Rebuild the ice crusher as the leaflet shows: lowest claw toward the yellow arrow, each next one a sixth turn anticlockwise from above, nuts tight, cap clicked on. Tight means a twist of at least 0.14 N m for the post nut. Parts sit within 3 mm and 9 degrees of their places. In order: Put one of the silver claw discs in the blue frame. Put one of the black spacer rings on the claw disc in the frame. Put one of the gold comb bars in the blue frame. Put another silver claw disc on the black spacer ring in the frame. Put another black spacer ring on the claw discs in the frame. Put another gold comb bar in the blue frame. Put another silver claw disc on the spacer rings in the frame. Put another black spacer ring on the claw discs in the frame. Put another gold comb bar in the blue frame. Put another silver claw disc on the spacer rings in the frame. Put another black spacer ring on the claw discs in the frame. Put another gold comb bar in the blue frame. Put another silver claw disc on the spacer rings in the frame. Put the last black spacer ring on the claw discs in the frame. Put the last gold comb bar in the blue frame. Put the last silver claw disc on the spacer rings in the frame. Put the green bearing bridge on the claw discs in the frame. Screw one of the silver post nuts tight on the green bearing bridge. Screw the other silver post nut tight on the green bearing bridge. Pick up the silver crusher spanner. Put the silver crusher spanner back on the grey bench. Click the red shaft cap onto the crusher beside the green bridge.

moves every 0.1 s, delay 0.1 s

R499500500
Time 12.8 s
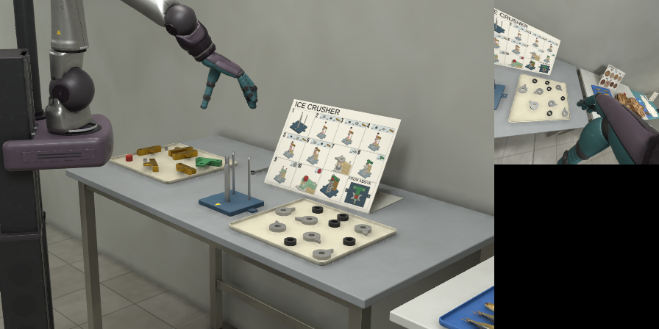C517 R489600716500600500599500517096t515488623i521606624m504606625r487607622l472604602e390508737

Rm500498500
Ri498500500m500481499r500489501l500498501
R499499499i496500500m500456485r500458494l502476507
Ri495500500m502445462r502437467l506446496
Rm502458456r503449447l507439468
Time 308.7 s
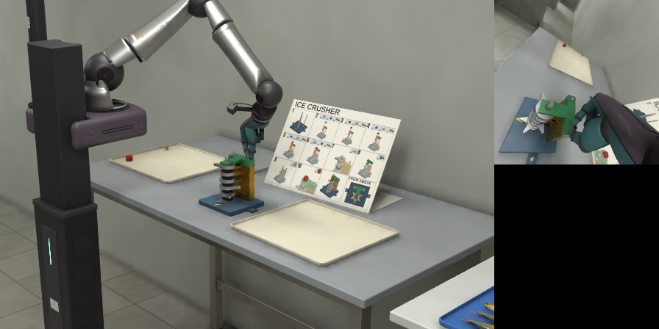C517 R503659803500600500463500593000t513535623i516557625m507544569r490540561l479539554e468546817

R499499500500504500500t505518493i503481492m500500497l500500498
R499499499500523500500t504517494i503483493m500500497r500501497l500501498
R499499499500544500500t504515495i503484494m500500497l500501498
R499499499500559500500i503485494m500500497
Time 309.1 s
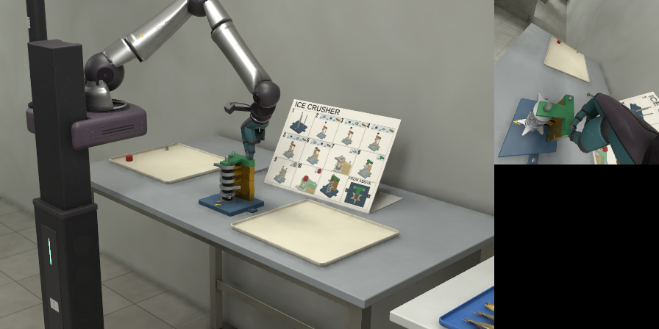C517 R504659803500600500486500599001t515535624i516557625m507544565r490541558l479540552e466544816

R499499499500564500500t503514495m500501498r500501499l500501499
R498499500500565500500t502513495i502486494m500501498l500501499
R498499500500566500500t503514495r499501499
R498499500499566500500t503516495i502485494r499501499
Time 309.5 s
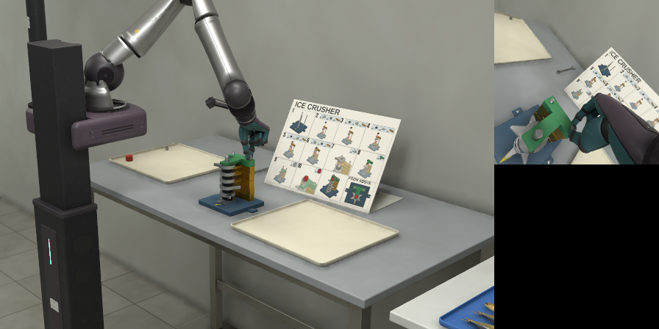C517 R504659803500600500569500573002t515534624i516557625m507545563r490542556l478542551e459536818

R498499499499566500500t504520492i504482492r499502499
R497499500499565500500t504522491i504480491
R497499500500565499500i502479491e471496547
R497499501500565499500t506522491i500478490
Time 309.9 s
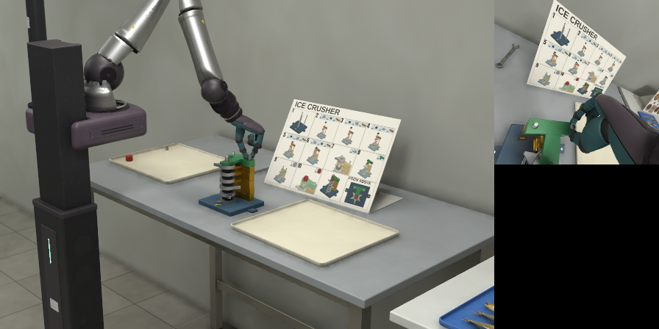C517 R504659803500600500599500511001t514535623i516557625m507545562r489543556l478542551e449530828

R498499500499565500500i504479491
R498499501499566500500t504520492i504480491
R498499501500566500500t503518494i504482493
R499499502500566499500t502516494i503483493e480537558
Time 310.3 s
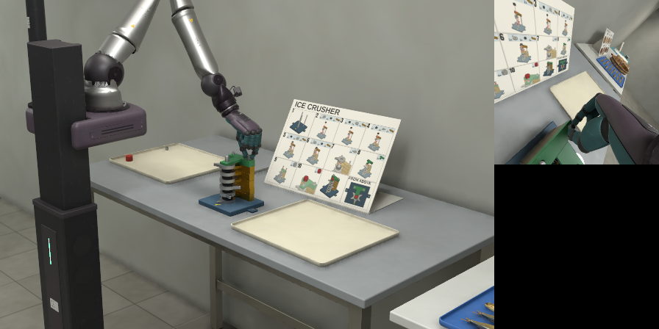C517 R503659802500600500577500436001t517535623i517557625m507545562r489543556l478542551e439537851

R499499502500565500500t501515495i502484494
R500500502499565500500t502514495
R500500502499565501500t502513496i502485495
R500500501500565500500i502486495
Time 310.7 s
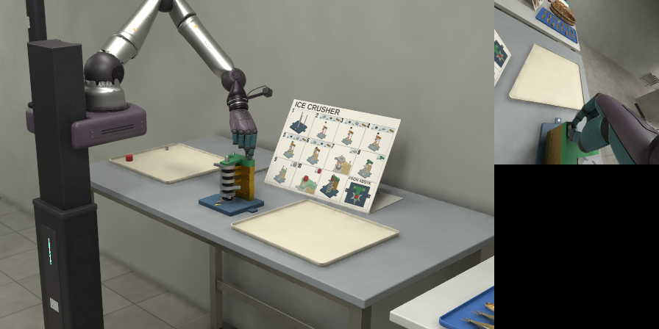C517 R503659803500600500507500400001t516535623i516558625m507545562r489543556l478542551e439550863

R500499501500565500500t502512496i502486495
R500500500500565501500t502510497i502488495
R500500500501566501500t502509497i502489496
R501500500501566501500t501508497
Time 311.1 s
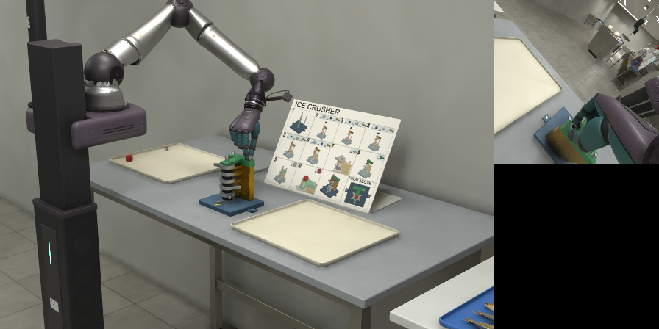C517 R503659803500600499433500426002t517535624i516558625m507545562r489543556l478542551e452561860

R501499500501565500500t501511496i502487495
R500500499501565500500t501513495i503484494
R500499499501561500500t501516495i503482493
R500499499501543500500t501518494i503481492
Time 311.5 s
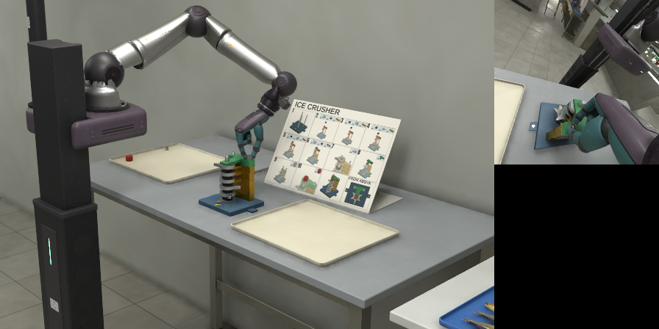C517 R503659803500600499400500504001t516535624i516557625m507545562r489543556l478542551e465566848

R500499499501522500500i503481492
Rt502517494i503482493
Rt502516494i503483493
Rt502514495i503484494
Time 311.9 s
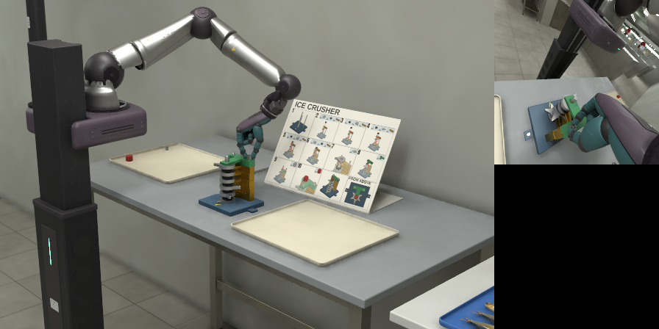C517 R503659803500600500401500516001t516535624i516557625m507545562r489543556l478542551e467566844

R499499499500499500500t501510497i502488496
R499499499500497500500t500503499i500496499
R499499499500496500500t500499500i500501500
R499499499500496500500t500497500i500503500
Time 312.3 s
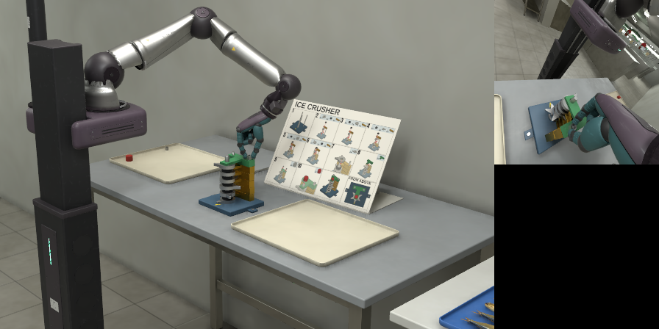C517 R503659803500600500401500512004t515533624i516559626m507545562r489543556l478542551e467566845

R499498500500494500500t500495500i499504500
R499498500500477500500t500493500i499508499m500499505r500498504l500499504
R499497500500458499500t500496501i500506500m500499504r500499503l500499503
R498497500500443500500i500504500m500499508r500498507l501498506
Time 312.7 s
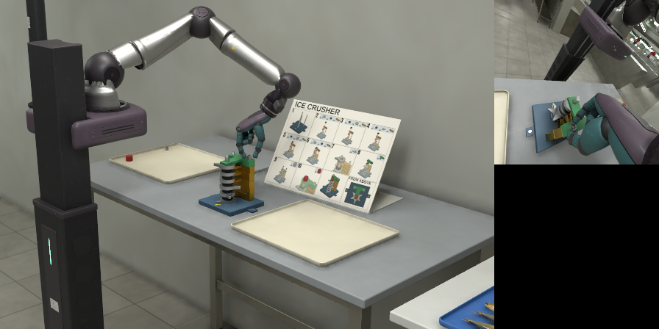C517 R503659803500600500402500480013t515527624i515566625m507544566r490542559l478541554e464565848

R498497500500438500500m499500505r500499504l500500503
R499497499500436500500r500500504l500501503
R499498499500436500500m500500502r500500502l500500502
R499499499499435500500m500500502r500500502
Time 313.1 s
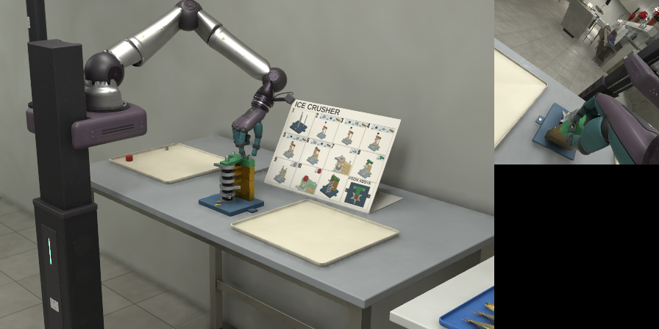C517 R503658803500600501444501417013t515527625i515567625m506544571r490541564l478540558e452559859

R499499499499435500500m500500502
R499499499499435500500m500500502r500500501l501500501
R499499499499436499500m500500502r500499501l501500501
R499500499500436499500
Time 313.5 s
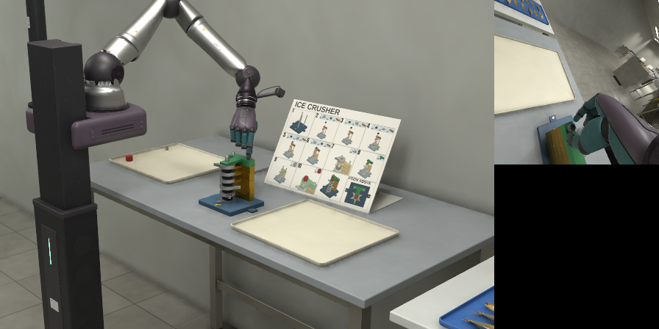C517 R503658803499600500510500401013t515527625i515567625m506544573r490541565l478540559e438549862

R499500499500436499500r500499501l500499501
R499500499500436500500
R499500499500436500500
R500500499500435499500e524467435
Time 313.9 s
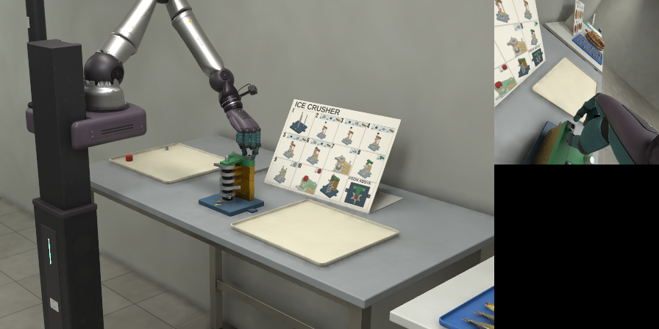C517 R503658803499600499577501437013t515527625i515567625m506544574r490540566l478539560e438536851

R500499499501435499500l501500500
R500499500501435499500e528480425
R500498500502436500500
R499499501501436500500e526500444
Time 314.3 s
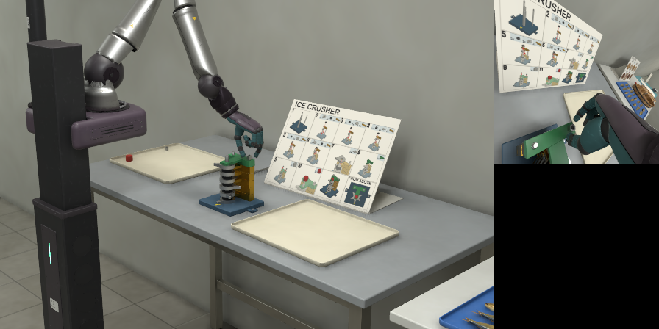C517 R504658803500600498599500511013t515527625i515567625m506544574r490540566l479539560e447529826

R499499500501436500500
R498500499501436500500
R497500498501436501500
R497500498501436502500
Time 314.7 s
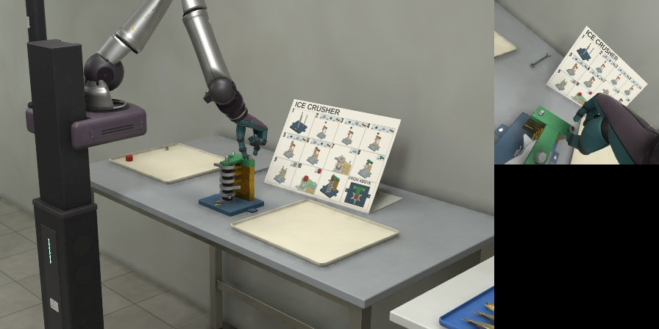C517 R504658804501600499563500578013t515527625i515567625m506544574r490540566l479539560e456532813

R497500498501436502500
R498500498500436501500
R498500498500439501500
R499502499500453501500
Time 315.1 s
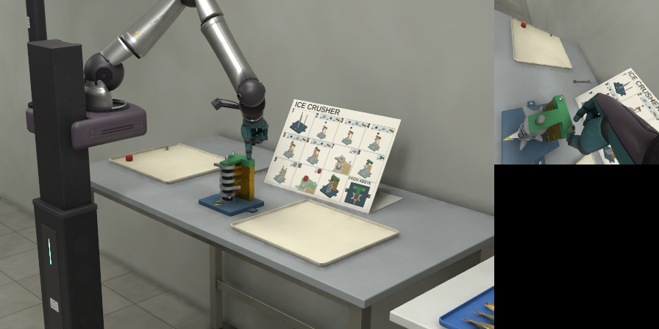C517 R503658803501600500481501598013t515527625i515567625m506544574r490540566l479539560e464540812

R499504499501471501500
R499504499501487500500
hold
R499500500500499500500
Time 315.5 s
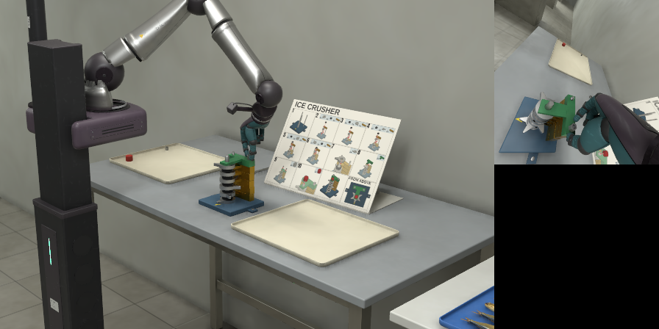C517 R503659803500600501464500593013t515527625i515567625m506544574r490540566l479539560e467544812

R499499500
hold
Rt500506500i500495500
hold
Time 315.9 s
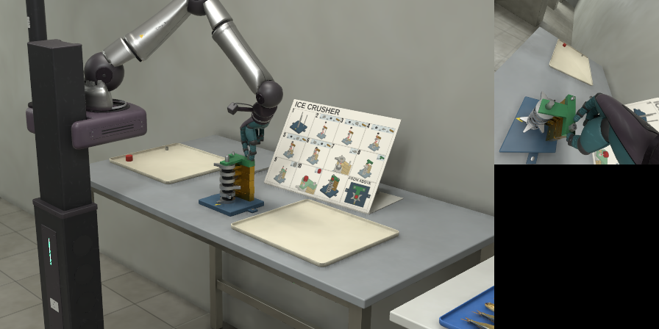C517 R504659803500600500464500593009t515530625i515565626m506544574r490540566l479539560e467544812

Rt500506500i500495500
Rt499504500i500495500
Rt500509497i501492497m500500499r500500499l500500499
Rt502518493i503483493m500500497r500500497l500500498
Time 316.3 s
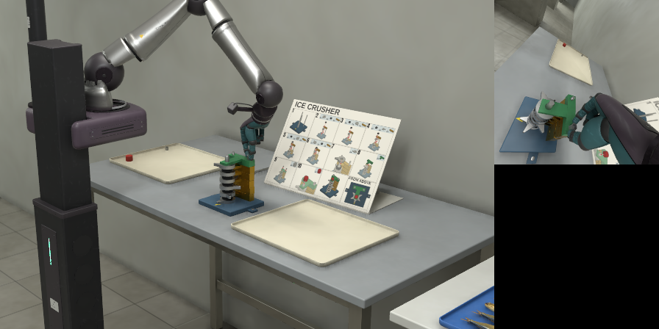C517 R504659803500600500464500593001t515535624i516559625m506544574r490540566l479539559e467544812

Rt500501499i500498500m500500501r500501500l500501500
Rt500505499i500497500m500500501
Rt501515496i502487496m500500499r500501499l500500499
Rt502525490i504478490m500500497r500500497l501500497
Rt503522491i504480491m500500497r500500497
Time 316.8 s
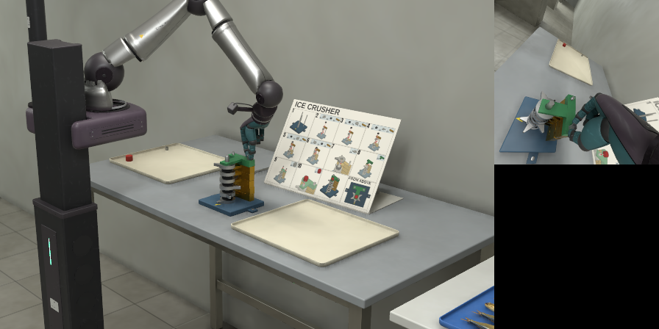C517 R504659803500600500464500593001t515535624i516558625m506544573r490541565l478539558e467544812

Rt502517494i502485494m500500497r500500497l501501498
R498499500500504500500t504514495i499488495m500500497r500500497l501500498
R498499500500523500500t504513496i498489496m500500497l500500498
R499499500500545500500t505512496i500490496m500500497r500500497l500500498
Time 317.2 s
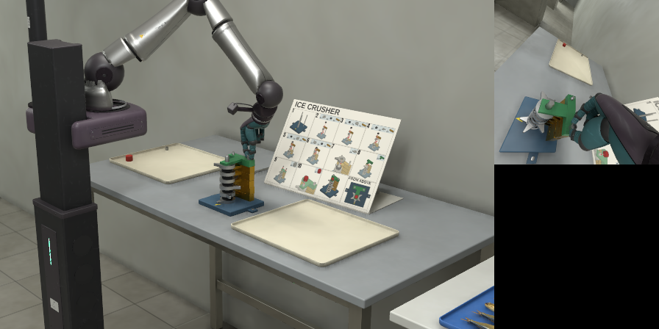C517 R504659803500600500467500594000t514536624i517558625m506544569r490541561l479540555e467544812

R499499500500561500500i501491497m500500497l500500498
R499499500500566499500t503512496m500500497r500501497l500501498
R498499500500567499500t502512496i501491497m500500497l500501498
R499499500500567500500t502513496
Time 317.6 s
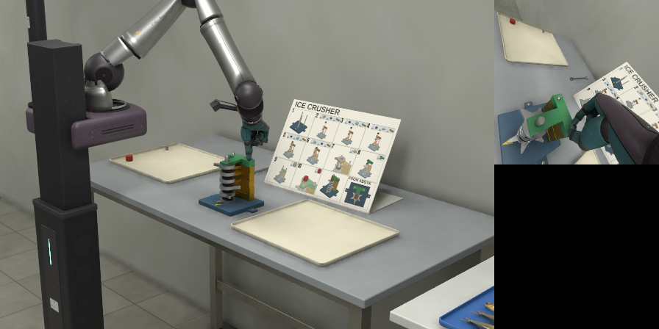C517 R504659803500600500537500593001t516535624i517558625m507544565r490541558l478541553e460535812

R499499500500566500500t502514496i501490497m500501498r500501499l500501499
R499499500500565500500t502514495l500501499
R498499500499563500500i501491497r500501499
R498500500499561500500t502513496i501492497r500501499e475498552
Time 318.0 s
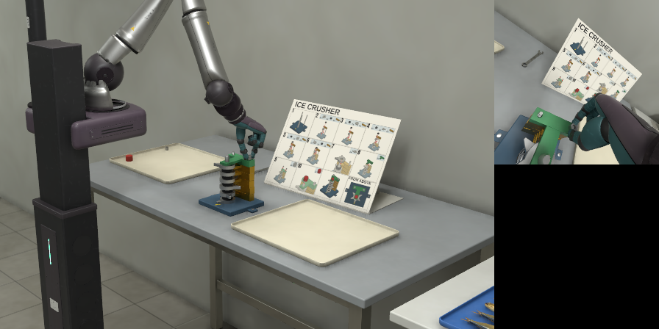C517 R504659803500600500593500538002t515534624i516557625m507545563r490542557l478542551e451529819

R498500500499562500500t503511497i501493498
R498500500499563500500
R498499500499565500500t502511497i501492497
R499499501499566500500t501510497i501492497
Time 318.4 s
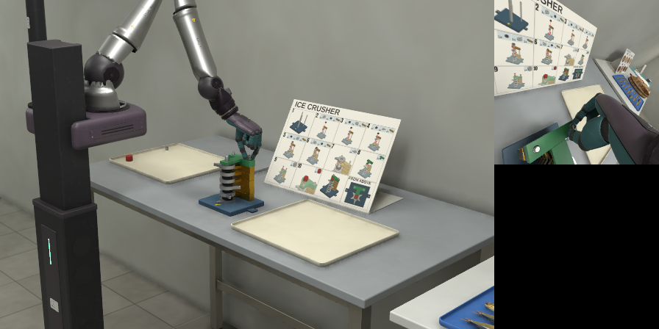C517 R503659802499600500589501453001t517535624i516558625m507545563r490543556l478542551e442533843

R500499502499567499500t500509497i501493497e476549574
R500499502499567499500
R500499501499567499500t501511497i502491497
R500499500500567500500t502514495i502486495
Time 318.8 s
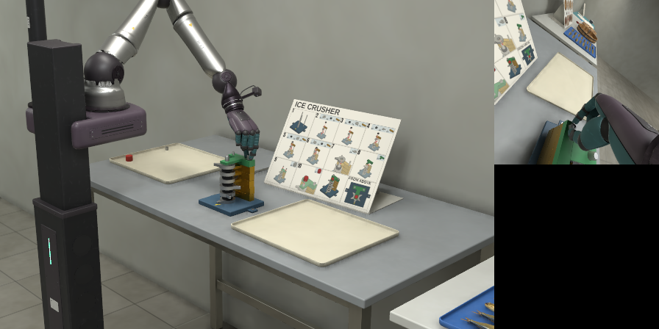C517 R503659803500600500535500406001t516536624i516559625m507545563r490543556l478542551e436550865

R500500500500567501500t502517494i502484494
R500500499500568501500t502516494
R500499499500568501500t502515495i503484494
R499499499501567501500
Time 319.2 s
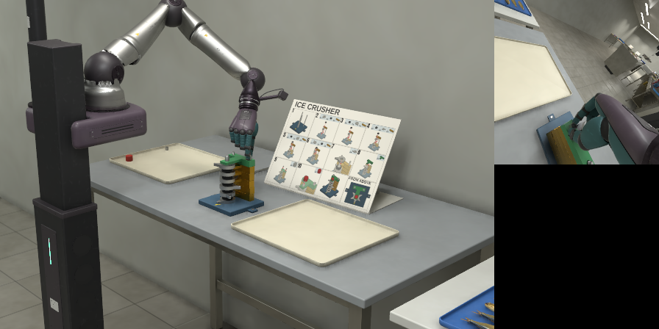C517 R503660803501600500455500411000t516537624i516559625m507545563r490543556l478542551e448563864

R499499499501567500500
R499500499501567500500
R499499499501567501500t502514495i502486495
R499499499501563501500
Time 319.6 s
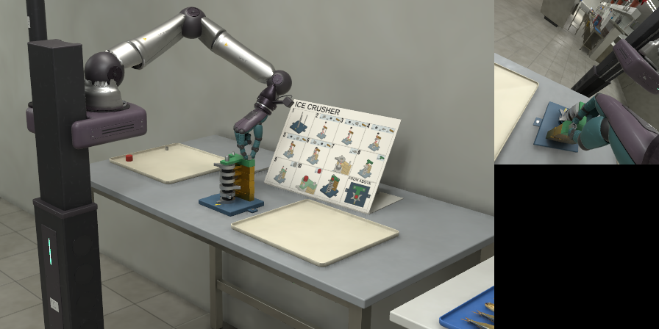C517 R503660803501600499401501483001t516536624i516559625m507545563r490543556l478542551e463568852

R499499499501544501500i502487495
R499499499501522500500t501514495
hold
Rt502513495
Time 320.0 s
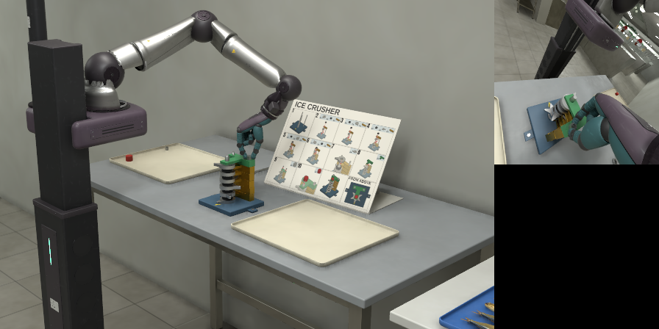C517 R503660803500600500402500522001t515536624i517559625m507545563r490543556l478542551e468568845

R498499500500500500500
Rt502515495
Rt503517494i502485494
Rt503519493i502483493
hold
R499499499500499500500t502510497i501491497
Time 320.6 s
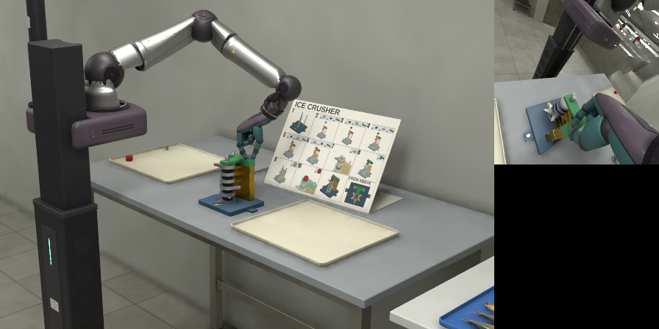C517 R503660803500600500402500522001t515535624i516558625m507545563r490543556l478542551e468568845

R499499499500497500500t499500500i501500500
R499499500500496500500t500498500i501502500
R499498500t500496500i500504500
R499498500500487499500t500493500i499506500m500500502r500499502l500499501
